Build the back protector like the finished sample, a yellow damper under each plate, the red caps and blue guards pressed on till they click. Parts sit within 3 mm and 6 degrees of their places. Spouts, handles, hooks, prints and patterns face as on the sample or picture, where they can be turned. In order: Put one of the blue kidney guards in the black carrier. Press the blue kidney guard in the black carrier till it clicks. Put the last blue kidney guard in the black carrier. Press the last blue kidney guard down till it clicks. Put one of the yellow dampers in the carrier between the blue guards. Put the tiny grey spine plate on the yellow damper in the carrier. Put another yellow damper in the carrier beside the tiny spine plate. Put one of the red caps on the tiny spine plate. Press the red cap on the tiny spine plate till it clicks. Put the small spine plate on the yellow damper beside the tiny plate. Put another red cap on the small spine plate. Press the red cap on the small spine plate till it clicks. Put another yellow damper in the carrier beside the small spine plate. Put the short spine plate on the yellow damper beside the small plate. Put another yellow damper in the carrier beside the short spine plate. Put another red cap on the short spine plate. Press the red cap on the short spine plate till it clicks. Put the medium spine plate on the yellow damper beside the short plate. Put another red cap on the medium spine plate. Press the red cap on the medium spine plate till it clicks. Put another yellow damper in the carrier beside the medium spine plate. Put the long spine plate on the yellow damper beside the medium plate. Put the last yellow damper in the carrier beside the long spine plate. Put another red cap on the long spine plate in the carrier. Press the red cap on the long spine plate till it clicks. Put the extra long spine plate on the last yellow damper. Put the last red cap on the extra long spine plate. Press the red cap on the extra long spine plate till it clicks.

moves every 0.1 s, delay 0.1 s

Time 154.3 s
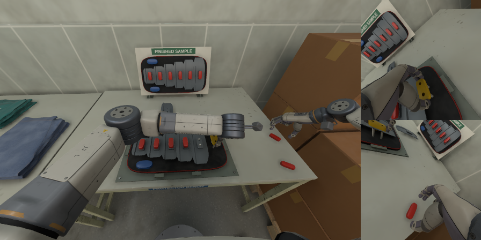C544 R631620354501600500434501575067t515506625i524587626m506587625r490541566l478539559e639556259 L541616340500600500506500400054t514489624i524420625m507420625r490457556l478458551e459566314 E496544

L501505502
L501506502
L500506501t502484499
L500505500
L500505500
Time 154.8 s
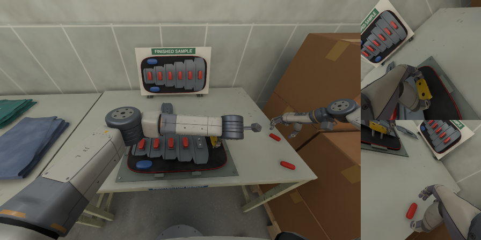C544 R631620354501600500434501575067t515506625i524587626m506587625r490541566l478539559e639556259 L542618340500600500506500400054t514489624i524420625m507420625r490457556l478458551e459568314 E496544

hold
hold
hold
R500513501500503500500 L500506500
R500525502500506500500 L500513500
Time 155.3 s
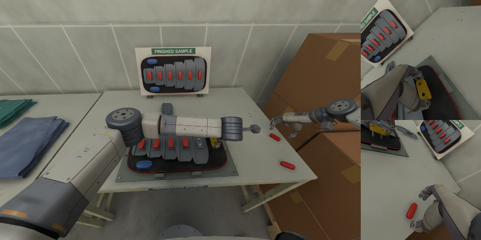C544 R631620354501600500434501575067t515506625i524587626m506587625r490541566l478539559e639556259 L542619340500600500506500400054t515490625i524420625m507420625r490457556l478458551e459569314 E496544

R500527502 L500516500
R500521501t500505500i500495500m500494500 L500513500
R500513500t500511500i500489500m500488500 L500509500e501511497
R500507499t500511500i500489500m500488500 L500506500t501488499i499505500m499506499e501511497
R500503500501501500500t500511500i500488500m500489500 L500504500t500496500i500502500m500502500
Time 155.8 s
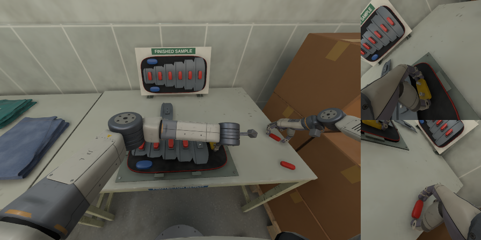C544 R631631355501600500438501578056t515511625i524582626m506581625r490541566l478539559e639558261 L542626340500600500506500400054t515490625i524420625m507420625r490457556l478458551e459573313 E496544

Rt500499500i500499500m500499500 L500501500t500501500i500499500m500499500
Rt501506499i499499499m500498499r500500499l501500499 L500490500t500503500i500497500m500497500
R501502499t501513498i499497499m500496498r500500497l501500497 L499477502t500501500i500499500m500499500
R501499499t501516498i499495499m500494498 L493468509t500502500i500498500m500497500
R500493500i499493499r500500497l501500497 L484467517t500506500i500492500m500492500r500502502l500501501
